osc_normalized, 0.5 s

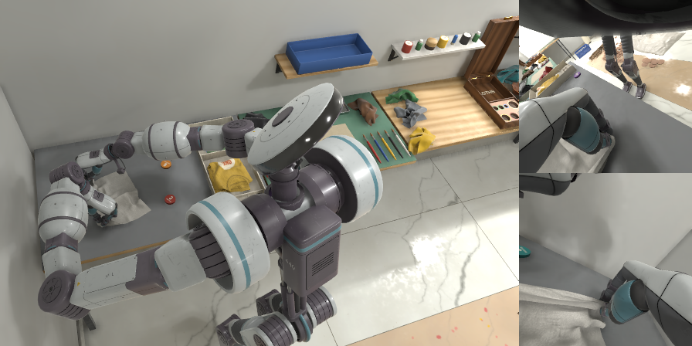R 815 320 42, 14 24 -96, 50 82 28, 0, tips 21 54 153, 31 67 156, 5 57 153. L 599 348 41, 8 12 -99, 58 80 14, 0, tips 19 -47 154, 30 -63 155, 6 -61 154. Base. Camera -381 511 1531, 45 -42 -78, -58 -81 10

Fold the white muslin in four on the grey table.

[0.002, 0.013, -0.006, 0.000, 0.000, 0.000, 1.00, -0.011, -0.091, 0.045, 0.005, 0.079, 0.031, -0.004, 0.064, 0.020, -0.002, 0.013, -0.006, 0.000, 0.000, 0.000, 1.00, -0.010, 0.079, 0.034, 0.001, -0.070, 0.031, -0.003, -0.051, 0.014, 0.000, 0.000, 0.000]
